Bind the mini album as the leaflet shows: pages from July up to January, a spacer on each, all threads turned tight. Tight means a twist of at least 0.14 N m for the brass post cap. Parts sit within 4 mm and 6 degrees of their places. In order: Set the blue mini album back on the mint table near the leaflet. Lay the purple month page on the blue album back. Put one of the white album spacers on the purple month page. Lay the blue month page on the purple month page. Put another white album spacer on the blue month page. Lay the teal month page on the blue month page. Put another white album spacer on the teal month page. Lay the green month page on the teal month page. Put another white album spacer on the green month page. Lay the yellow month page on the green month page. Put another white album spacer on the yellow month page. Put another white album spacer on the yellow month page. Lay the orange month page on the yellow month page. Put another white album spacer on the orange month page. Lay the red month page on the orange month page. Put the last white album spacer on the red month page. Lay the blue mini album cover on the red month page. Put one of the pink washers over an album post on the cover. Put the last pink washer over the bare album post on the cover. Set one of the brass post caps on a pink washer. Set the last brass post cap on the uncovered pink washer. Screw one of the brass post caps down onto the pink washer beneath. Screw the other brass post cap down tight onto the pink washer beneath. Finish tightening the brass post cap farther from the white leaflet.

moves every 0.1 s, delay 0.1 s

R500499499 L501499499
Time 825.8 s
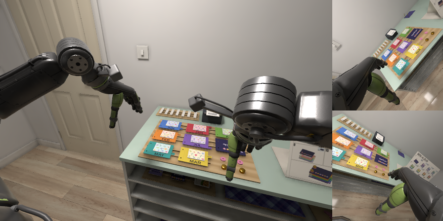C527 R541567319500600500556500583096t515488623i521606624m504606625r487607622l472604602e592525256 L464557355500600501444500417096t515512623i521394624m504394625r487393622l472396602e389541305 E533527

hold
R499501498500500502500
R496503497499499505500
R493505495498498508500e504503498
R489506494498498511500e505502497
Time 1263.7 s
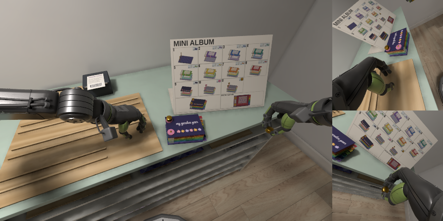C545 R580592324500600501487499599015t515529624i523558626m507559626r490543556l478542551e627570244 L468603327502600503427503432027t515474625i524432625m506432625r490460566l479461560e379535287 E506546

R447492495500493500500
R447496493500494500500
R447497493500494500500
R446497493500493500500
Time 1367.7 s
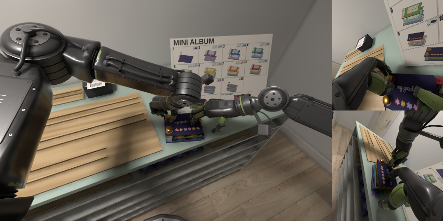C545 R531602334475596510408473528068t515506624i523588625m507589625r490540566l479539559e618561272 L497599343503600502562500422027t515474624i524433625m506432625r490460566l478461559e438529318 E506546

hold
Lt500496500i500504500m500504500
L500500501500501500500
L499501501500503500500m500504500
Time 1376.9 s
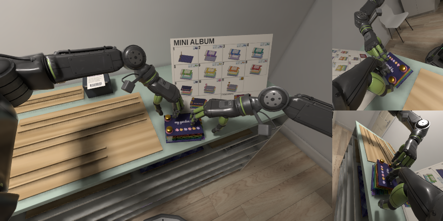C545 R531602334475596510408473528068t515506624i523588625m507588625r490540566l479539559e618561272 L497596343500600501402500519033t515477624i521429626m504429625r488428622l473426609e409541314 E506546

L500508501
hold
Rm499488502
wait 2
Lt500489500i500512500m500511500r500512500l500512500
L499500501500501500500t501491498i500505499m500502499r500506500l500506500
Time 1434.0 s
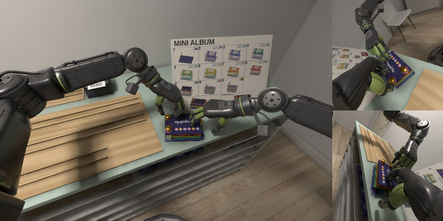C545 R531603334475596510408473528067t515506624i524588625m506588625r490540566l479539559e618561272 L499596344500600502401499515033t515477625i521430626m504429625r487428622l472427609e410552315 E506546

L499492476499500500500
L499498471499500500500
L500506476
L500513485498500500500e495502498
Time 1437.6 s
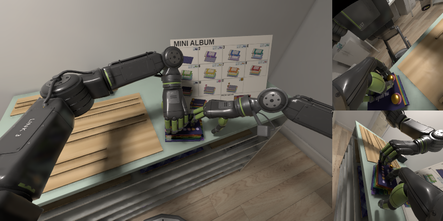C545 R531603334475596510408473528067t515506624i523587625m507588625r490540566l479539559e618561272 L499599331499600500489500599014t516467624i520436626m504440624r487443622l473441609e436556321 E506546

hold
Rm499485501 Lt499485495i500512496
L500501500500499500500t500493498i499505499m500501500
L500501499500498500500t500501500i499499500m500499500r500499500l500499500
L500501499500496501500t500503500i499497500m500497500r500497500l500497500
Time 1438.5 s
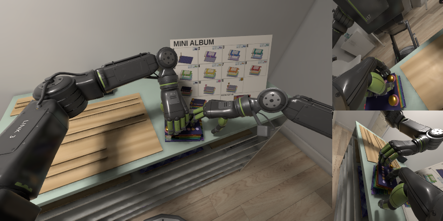C545 R531603334475596510408473528067t515506624i524587625m506588625r490540566l479539559e618561272 L499600331499600500463499593026t516474624i520431626m504434625r487436622l473433609e431557321 E506546

L499499501499445500500e450498486
L500499501500446500500i501501500
L500499501500448500500
Ri499500500m500485502 L500500500499463499500
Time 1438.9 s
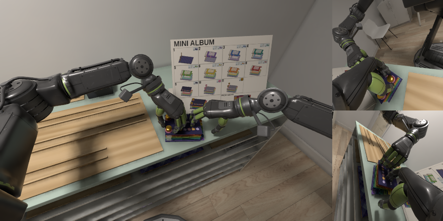C545 R531603334475596510408473528067t515506624i524587625m506588625r490540566l479539559e618561272 L499600331498600500407499537029t516476624i521431626m504432625r487431622l473429609e412556315 E506546

L500499500499484499500
hold
hold
L499501503t499497500i500504500m500503500r500503500l500502500
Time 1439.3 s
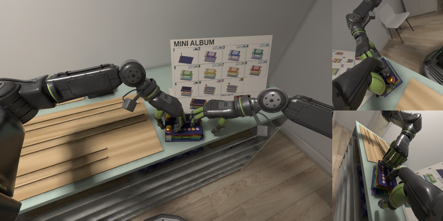C545 R531603334475596510408473528067t515506624i523587625m506588625r490540566l479539559e618561272 L499600331500600499401500515029t516476624i521432626m504432625r487431622l473429609e405555312 E506546

L498501504t499489500i500507500m500510500r500511500l500510500
Lm500505500r500505500l500510500
Lt500495500i500507500m500505500r500506500l500505500
L500500501500501500500t501495498i499506498m500501499r500505500l500505500
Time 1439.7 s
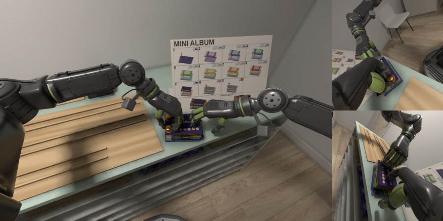C545 R531603334475596511408473528067t515506624i523587625m506588625r490540566l479539559e618561272 L498600331500600499401500515017t514469625i522436626m504439625r487438622l472438609e405555312 E506546

L500500501500503500500t502482493i499513495m500505498
L500500501500507500500t504471488i499518493m501507497
Rm500485501 L501500501500513500500t503476491i499515495m501505498
L501500501500524500500t503476490i499517493e517502508
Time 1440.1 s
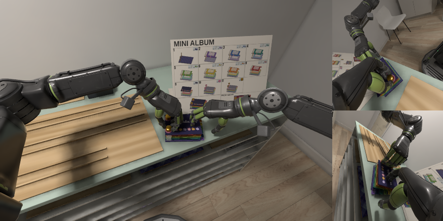C545 R531603334475596511408473528067t515506624i523587625m506588625r490540566l479539559e618561272 L498600331500600499403500522012t515467624i522437626m504442624r487443622l472441609e406556313 E506546

L502499500500534500500
L502500500501539500500i499519493
L502500499501540499500t502475489m500504498
Rm499486501 L501499499500540499500e536497511
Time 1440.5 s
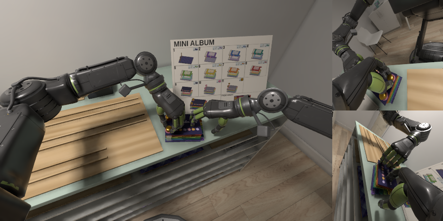C545 R531603334475596511408473528067t515506624i523587625m507588625r490540566l479539559e618561272 L499600331499600500425499567012t516466624i522436626m504442624r487443622l472442609e416558316 E506546

L501500499500538500500
L501500499500529501500t501476490
L501499499500519500500
R502519497 L500500499500514500500t500477491m500502499
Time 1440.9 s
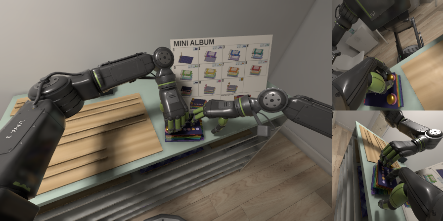C545 R531603334475596510408473528067t515506624i523587625m506588625r490540566l479539559e618561272 L499600331499600500465500594012t516466623i522436626m504443624r487443622l472442609e429557320 E506546

L500500499501513500500
Rm499486501 L500500499501513501500t500478491i498518493
L500500499501512501500
L500500500500508500500
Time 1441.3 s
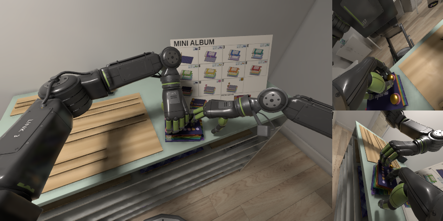C545 R531603334475596510408473528067t515506624i523587625m506588625r490540566l479539559e618561272 L499600331499600500484500599012t516467624i521436626m504443624r487443622l472442609e435557321 E506546

L500500500
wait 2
Lt499488496i500509497m500501499
L500500500501498500500t500499500i500501500m500501500
L500500500500495500500t500502500i500498500m500498500r500498500l500498500
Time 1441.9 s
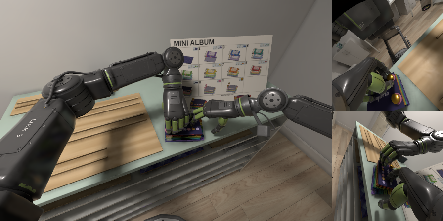C545 R531603334475596510408473528067t515506624i523587625m506588625r490540566l479539559e618561272 L499600331499600500489500599013t516467624i520436625m504443623r487443622l472442609e436557321 E506546

L500500500500490501500t500504500i500496500m500495500r500495500l500495500
Rm500487501 L500500500500475501500t499506500i500493500m500490501r500491499l500492500e479499498
L499500501500461501500t499506500i500495500m500491501r500491500l500491500
L498500501500454500500t499505500i501499500m500494501r500492500l500492500
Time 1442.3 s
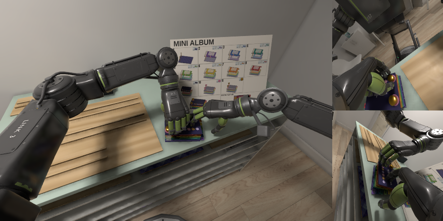C545 R531603334475596510408473528067t515506624i523587625m506588625r490540566l479539559e618561272 L499600331498600500462499593025t516473624i520431626m504436624r487437621l472436609e432557321 E506546

Ri501500500 L499500501500453500500t499502500m500497501e457499489
L500499501499453500500t499500500
L500499501499456500500
L500500501500473500500
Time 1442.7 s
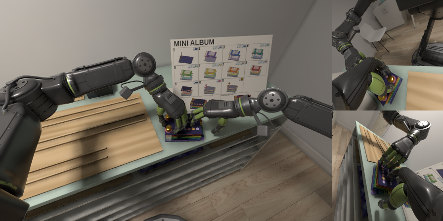C545 R531603334475596510408473528067t515506624i524588625m506588625r490540566l479539559e618561272 L499600331499600499411499546030t515476624i521431626m504432625r487431622l472429609e414556316 E506546

Rm499486502 L500500501500491500500
hold
hold
Rm500486502 L498500502t500496500i500506500m500505500r500505500l500505500
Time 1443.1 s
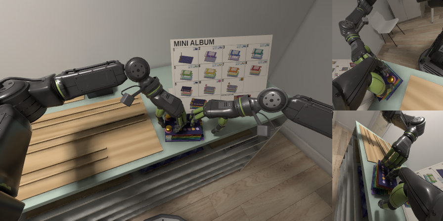C545 R531603334475596510408473528067t515506624i524588625m506588625r490540566l479539559e618561272 L499600331499600499405499532029t515476624i521431626m504432625r487431622l472429609e409556314 E506546

L497500503
L497500503t500496500i500506500m500505500r500505500l500505500
Lt500496500i500506500m500505500r500505500l500505500
L500500501500501500500i500501499m500505500r500505500l500505500
